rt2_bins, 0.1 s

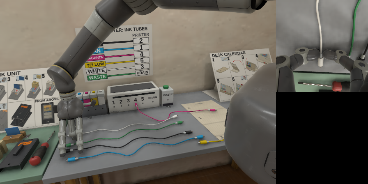R 714 152 5, -3 2 -100, -85 52 4, 6, tips 0 -16 158, 30 124 157, 0 13 160, -30 124 157. Base. Camera 122 332 405, 67 -64 -36, -71 -71 -6

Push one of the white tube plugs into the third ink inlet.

0 128 128 128 128 128 128 255 128 129 128 128 128 128 128 127 128 128 128 128 128 128 128
